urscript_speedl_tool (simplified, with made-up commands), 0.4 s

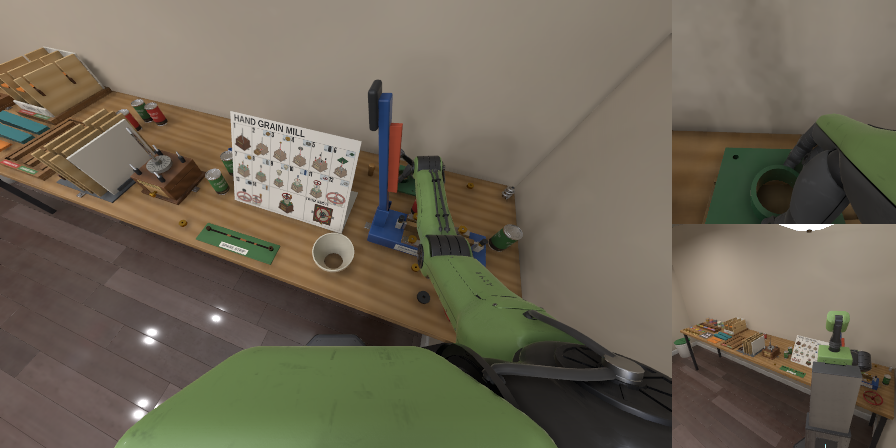R 259 626 612, -30 91 27, 67 0 74, 34, tips 15 13 124, 15 80 125, 6 44 69, -10 40 61. Base. Head 0 58. Camera 664, 0 85 53, 100 0 0

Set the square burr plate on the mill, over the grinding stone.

speedl(in_tool([0.002, 0.001, -0.005, 0.00, 0.00, 0.00]), a=5)
rq_move(206)
set_thumb([0.000, 0.000, 0.000])
set_index([0.000, 0.000, 0.000])
set_middle([0.000, 0.000, -0.008])
set_ring([0.000, 0.003, -0.009])
set_base([0.000, 0.000, 0.000])
set_head([0.00, 0.00])
